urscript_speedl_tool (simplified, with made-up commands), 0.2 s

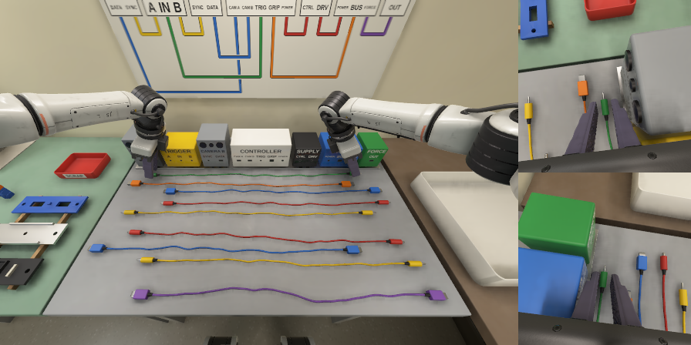R 316 469 436, 50 86 0, 0 -1 -100, 21. L -358 469 431, -37 93 0, -1 0 100, 25. Base. Head 0 48. Camera 497, 0 74 67, 100 0 0

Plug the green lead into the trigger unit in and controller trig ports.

right: speedl(in_tool([-0.024, -0.004, 0.045, 0.00, 0.00, 0.00]), a=5)
right: rq_move(214)
left: speedl(in_tool([-0.013, -0.001, 0.046, 0.00, 0.00, 0.00]), a=5)
left: rq_move(206)
set_base([0.000, 0.000, 0.00])
set_head([0.00, 0.00])
